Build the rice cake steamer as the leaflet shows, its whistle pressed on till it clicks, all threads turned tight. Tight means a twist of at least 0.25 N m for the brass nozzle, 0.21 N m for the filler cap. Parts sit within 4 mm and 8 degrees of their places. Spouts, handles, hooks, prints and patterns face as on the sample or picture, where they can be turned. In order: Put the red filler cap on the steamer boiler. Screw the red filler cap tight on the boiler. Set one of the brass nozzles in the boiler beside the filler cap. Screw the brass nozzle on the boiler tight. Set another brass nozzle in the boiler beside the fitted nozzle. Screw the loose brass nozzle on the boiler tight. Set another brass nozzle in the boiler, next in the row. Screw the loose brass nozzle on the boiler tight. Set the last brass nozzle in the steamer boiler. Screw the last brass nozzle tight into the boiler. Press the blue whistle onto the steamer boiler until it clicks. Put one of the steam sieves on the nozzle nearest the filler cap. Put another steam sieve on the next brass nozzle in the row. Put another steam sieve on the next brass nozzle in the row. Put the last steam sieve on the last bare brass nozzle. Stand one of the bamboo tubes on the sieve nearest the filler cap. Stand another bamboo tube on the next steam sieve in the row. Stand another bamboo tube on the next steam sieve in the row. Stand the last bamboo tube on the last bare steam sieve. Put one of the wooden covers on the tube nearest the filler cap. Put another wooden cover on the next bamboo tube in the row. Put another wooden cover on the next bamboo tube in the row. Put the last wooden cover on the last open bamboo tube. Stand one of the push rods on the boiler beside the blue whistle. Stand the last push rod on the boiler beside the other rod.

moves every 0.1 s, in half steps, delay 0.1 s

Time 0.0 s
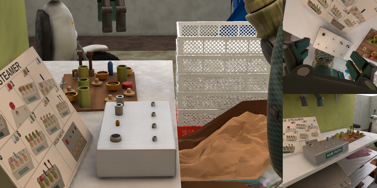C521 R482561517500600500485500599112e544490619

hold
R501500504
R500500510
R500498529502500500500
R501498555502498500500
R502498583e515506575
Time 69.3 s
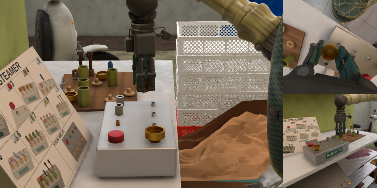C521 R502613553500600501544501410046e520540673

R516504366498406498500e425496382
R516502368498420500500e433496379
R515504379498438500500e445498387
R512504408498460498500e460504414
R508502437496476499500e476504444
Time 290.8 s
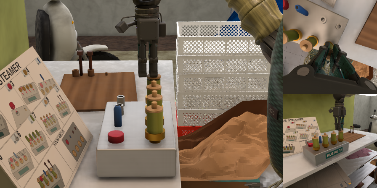C521 R503601557500600500495500600012e536517669

R500506500e496504499
R500504498
R500502498
hold
hold
R502500500500500500515
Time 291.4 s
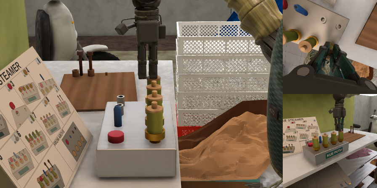C521 R503602557500600500495500600012e536518669

hold
hold
hold
hold
hold
R500490500
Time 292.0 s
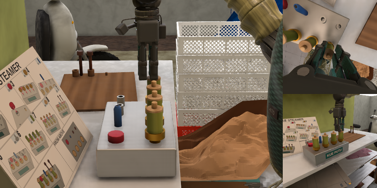C521 R503602557500600500495500600028e536518669

R498478502
R494466511
R487462527e519504525
R475474550500502500500e519520543
R464492575e520536559
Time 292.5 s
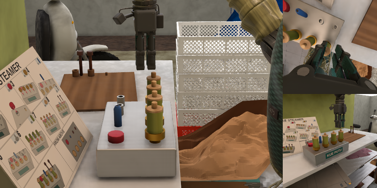C521 R500595563500600500495500600028e540519675

R452500595500504500500e526546570
R446500609500504500510e531552575
R445504613502504502500e531556573
R444506615502506502500e532558569
R442508616502506500500e531556561
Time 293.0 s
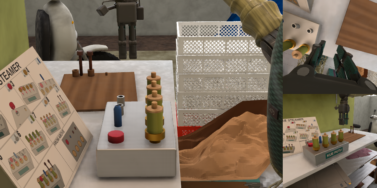C521 R486596592500600499500501600038e548533695

R442512616502506500500e529554555
R442516618502508502500e529554551
R442518618502510502500e527552546
R442520616502510502500e524550540
R442522616502508502500e521546535
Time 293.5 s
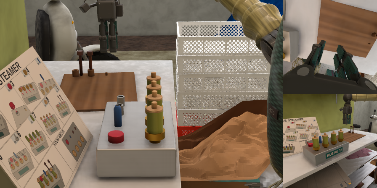C521 R469601626500600499508501600038e555548708

R442524616502508502500e518542529
R442526618502508502500e513540524
R442526616502506502500e510534518
R442524616502506502500e507530515
R442522616502506502500e502524510
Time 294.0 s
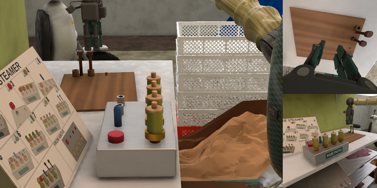C521 R455607655500600499513501599038e559559715

R443522613e497518505
R449518600502502502500e492514502
R458514584502502502500
R471510559502502502500
R481506536
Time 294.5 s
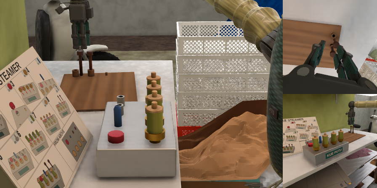C521 R443613680501600499516501599038e557562715

R491502514
R496502501
hold
hold
hold
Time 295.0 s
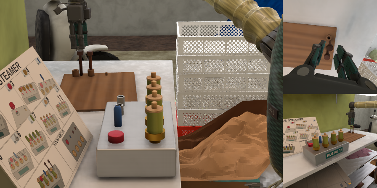C521 R441613682500600500516500599038e557562715

hold
hold
hold
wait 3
R502496498
hold
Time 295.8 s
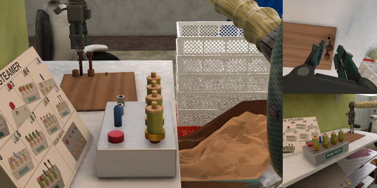C521 R441613682500600500516500599038e557562715

hold
hold
R500508498
R500518500
R500526500
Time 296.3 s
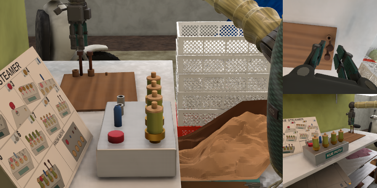C521 R441615682500600500516500599038e557563715

R502530500
R502526498
R502520498
R500514498
R500508500
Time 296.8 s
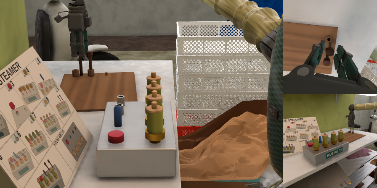C521 R441622682500600500516500599038e557564716

hold
R502500500500500500479
hold
hold
hold
hold
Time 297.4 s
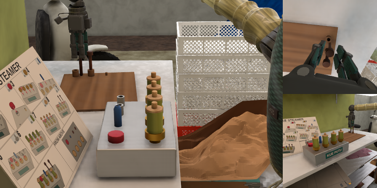C521 R441622682500600500516500599030e557565716

hold
hold
hold
R502488498
R502472498
R501442496e499488496
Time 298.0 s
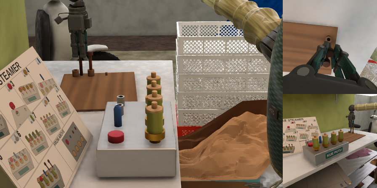C521 R441621682500600500516500599020e557564715

R501416494e498478492
R505400476e497466486
R513398455e496458482
R524410424e496460482
R531432398
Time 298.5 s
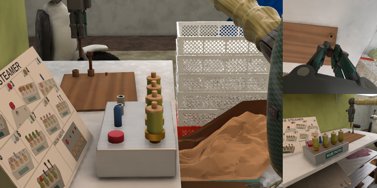C521 R444596673500600500516500599020e557555712

R536462383
R537484376e490472482
R537498378e486478482
R538504382e483474477
R537504378e480468471
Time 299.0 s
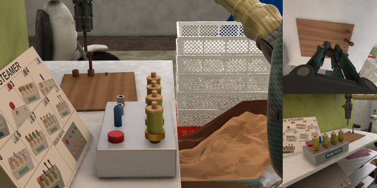C521 R453590645500600501516499599020e554546706

R538500376e477464466
R538500374e474462462
R537502378e471460457
R537502376e468458451
R538500376e467458445
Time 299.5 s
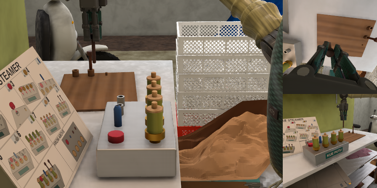C521 R462591612500600501516499599020e546535695

R538502376e466458442
R536502376e465458436
R537504376e464456430
R536504376e465458425
R537504378e464460422
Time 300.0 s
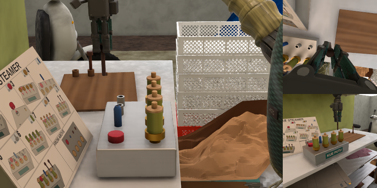C521 R472591579500600501516499599020e537523677

R537506378e465462417
R535508381e467464415
R533508389e469472416
R525508413e477480435
R517508442e485488454
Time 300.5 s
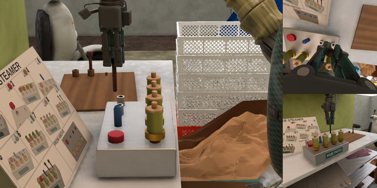C521 R482592548500600501516499599020e529514655

R508506470e492496479
R504504489e495502493
hold
hold
hold
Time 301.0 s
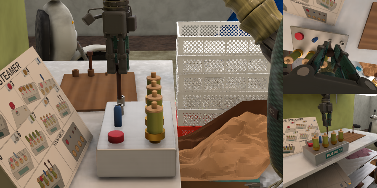C521 R483593543500600500516500599020e528513652

hold
R500500500
R500502502
hold
R500500500
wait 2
R500508500
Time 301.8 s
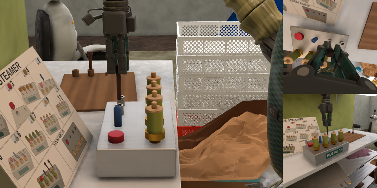C521 R483594543500600500516500599020e528513652

R500516500
R500518500
R500514500
R500510500
R500508500
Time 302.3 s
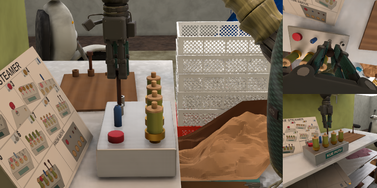C521 R483598543500600500516500599020e527514652

R500514500
R500520500
R500522498e490510500
R502522498e490510500
R502520500e494506499
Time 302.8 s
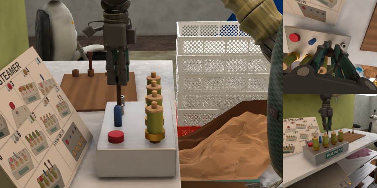C521 R483603543500600500516500599020e525516652

R502512500e496504499
R500506500
hold
hold
hold
R500498498500500500517
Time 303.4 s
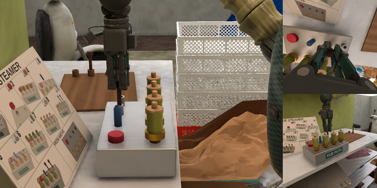C521 R483604543500600500516500599020e525516652

hold
R502500500
hold
R500500500
hold
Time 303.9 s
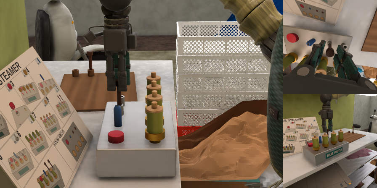C521 R483604543500600500516500599037e525516652

hold
hold
R500488500
R500476500
R502460500
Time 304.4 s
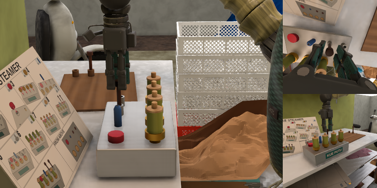C521 R483602543500600500516500599037e526515652

R500450502e513490505
R496462513e511498516
R492482532e512506528
R485496560e518514549
R480500586e524524571
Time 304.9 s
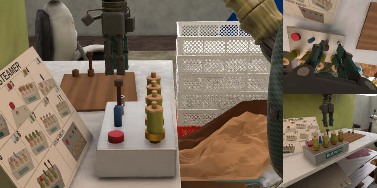C521 R481594550500600500516500599037e530516659

R475502609e529534586
R473504620e535540591
R472508624e536546591
R472510624e540548586
R470512624e540550580
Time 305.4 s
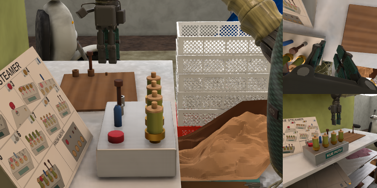C521 R474596582500600499516501599037e539527683

R470514624e540554576
R470518624e539556572
R470520624e538556566
R470522624e539556562
R472522624e538556556
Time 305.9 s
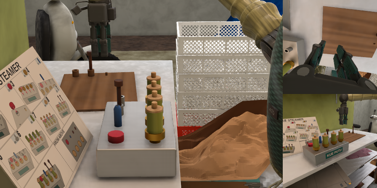C521 R466601616500600499516501599037e550543702

R470524626e536556550
R470524624e533556544
R470524624e533554540
R470522624e529550535
R470520624e526544529
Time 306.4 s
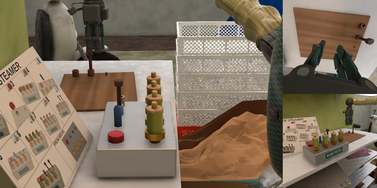C521 R457609654500600499516501599037e559558715

R469518622e523540524
R471516612e518532519
R475514599e513526514
R482508571
R488506543
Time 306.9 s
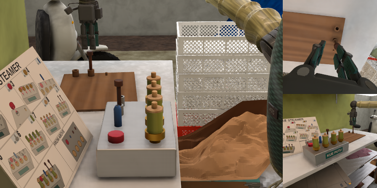C521 R452613678501600499516501599037e564566719

R494502520
hold
R501498496
hold
hold
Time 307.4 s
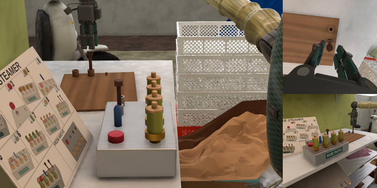C521 R451613681500600500516500599037e564567719

hold
hold
hold
hold
hold
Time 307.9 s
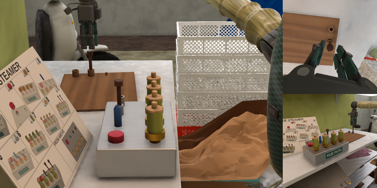C521 R451614681500600500516500599037e564567720

R502506498
R502516498
R500526498
R500528500
R500526502
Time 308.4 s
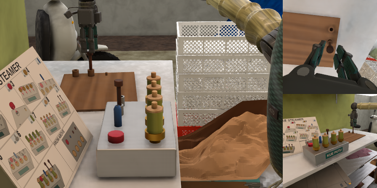C521 R451618681500600500516500599037e564568720

R502522500
R502514498
R499506496
hold
hold
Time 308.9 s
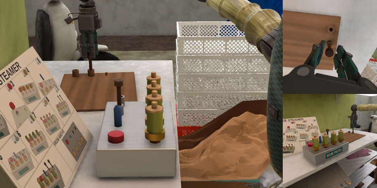C521 R451622681500600500516500599037e564569720

R502498500500500500480
hold
hold
R500500498
hold
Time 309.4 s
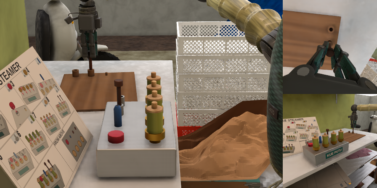C521 R451622681500600500516500599020e564569720

R502500498500500500496
hold
hold
R500490498
R500474498
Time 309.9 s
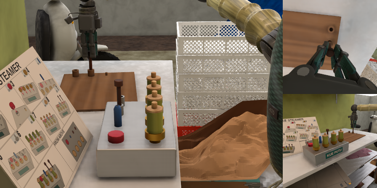C521 R451622681500600500516500599020e564569720

R502444498
R503416493e498476492
R505398476e493466487
R512398457502500500500e493456483
R520410427e492452481
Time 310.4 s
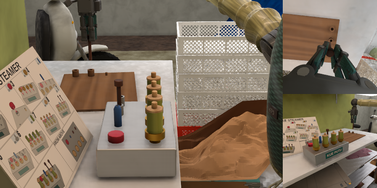C521 R452600677500600500516500599020e563561718

R527432401e490456480
R530462386e488464480
R531486380e486470480
R531498382e482472479
R532502385e479468476
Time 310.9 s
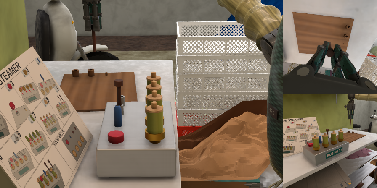C521 R460590647500600501516499599020e560551712

R532504385e478464472
R531502382e475460466
R533500379e472456461
R533500381e469454455
R531502382e466454452
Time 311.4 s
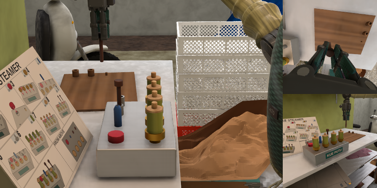C521 R468591616500600501516499599020e552539701

R531502380e465454446
R531502380e464454440
R533502379e463454436
R531502382e462454432
R531506382e463456426
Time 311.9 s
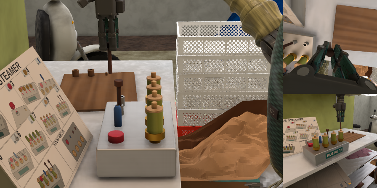C521 R477591585500600501516499599020e542525684

R530508386e465460425
R528508394e467466427
R522506418e475474444
R513508444e482486461
R507506472e490494482
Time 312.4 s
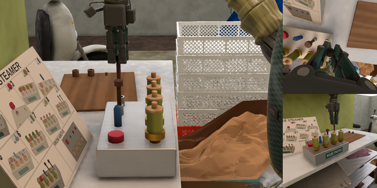C521 R483593560500600501516499599020e535517667

R502504489e495500495
R500502498
R500502500
hold
hold
R500508500
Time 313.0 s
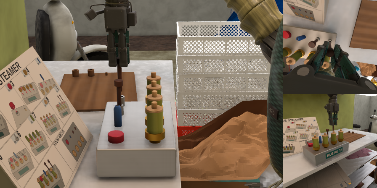C521 R483593559500600500516500599020e534517666

R500516500
R500518500
R502514500
R502510500
R500508500
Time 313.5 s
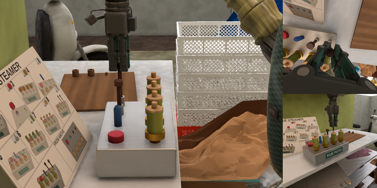C521 R484597559500600500516500599020e533517666

R500512500
R500518500
R500522498e490510500
R500524498e490512502
R500522500
